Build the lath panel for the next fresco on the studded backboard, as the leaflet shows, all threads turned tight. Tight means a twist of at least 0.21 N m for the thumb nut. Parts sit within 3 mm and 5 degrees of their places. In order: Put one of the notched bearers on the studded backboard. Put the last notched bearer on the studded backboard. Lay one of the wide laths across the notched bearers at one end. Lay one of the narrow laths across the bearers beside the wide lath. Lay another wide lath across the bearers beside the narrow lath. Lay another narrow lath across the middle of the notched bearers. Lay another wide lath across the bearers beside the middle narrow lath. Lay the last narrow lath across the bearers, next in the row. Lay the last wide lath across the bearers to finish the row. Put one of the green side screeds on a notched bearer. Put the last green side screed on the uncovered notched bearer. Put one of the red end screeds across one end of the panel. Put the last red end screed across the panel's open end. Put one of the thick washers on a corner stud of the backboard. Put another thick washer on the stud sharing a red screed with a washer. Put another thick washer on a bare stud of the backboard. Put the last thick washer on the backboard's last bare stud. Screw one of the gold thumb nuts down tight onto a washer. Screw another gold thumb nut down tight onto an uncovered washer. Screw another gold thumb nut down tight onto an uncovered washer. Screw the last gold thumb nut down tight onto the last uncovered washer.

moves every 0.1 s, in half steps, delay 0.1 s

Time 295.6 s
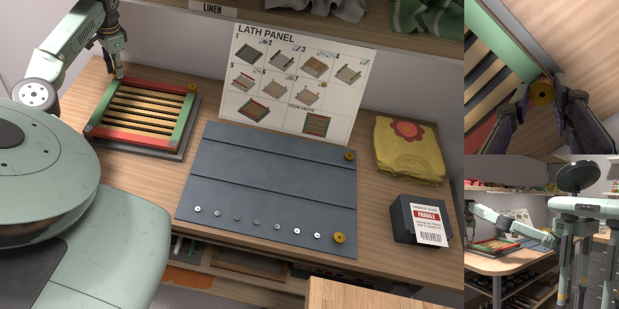C550 R425699494500600500452500588028e403658409

R500500500500612500500
R500500500500610500500
R501500502500612500500
R501500502500612500500
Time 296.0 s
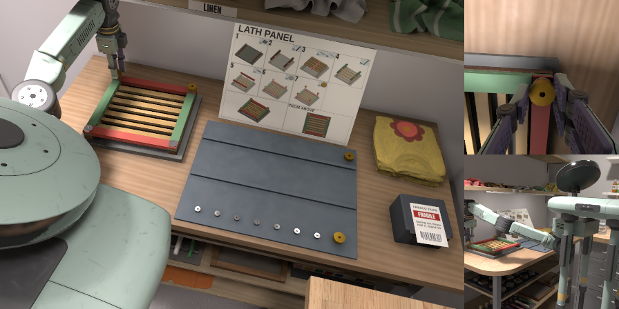C550 R425699494500600500521500598028e402659409

R503500501500610500500
R503500501500610500500
R503500501500612500500
R503500501500612500500
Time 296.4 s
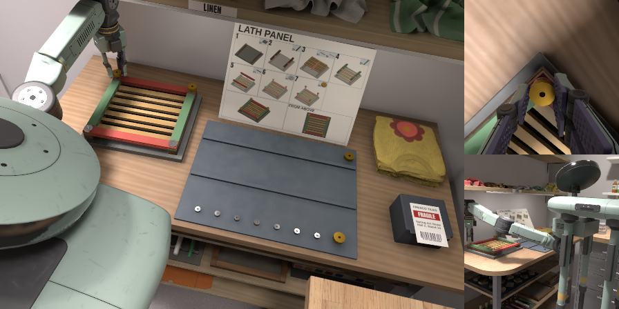C550 R425699494500600500586500551028e402661409

R503498501500612500500
R502498499500614500500
R502498499500612500500
R504498498500610500500
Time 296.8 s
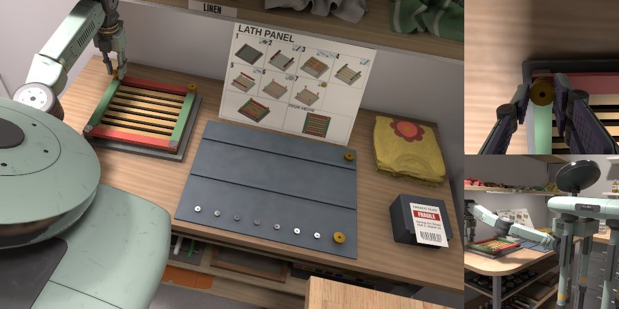C550 R425699494500600500596500471028e402662410

R504498498500614500500
R504498498500612500500
R504498498500610500500
R502498499500614500500
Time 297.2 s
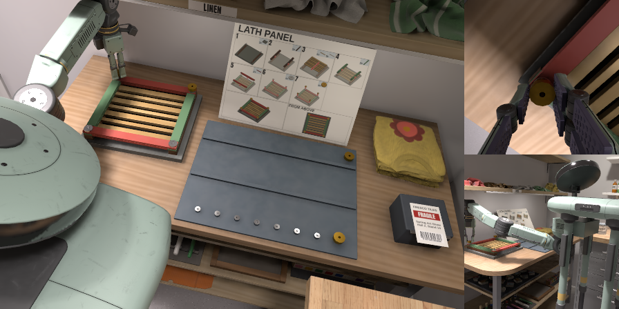C550 R425699494500600500535500406028e402664411

R501498497500610500500
R501498497500610500500
R501498497500614500500
R501498497500612500500
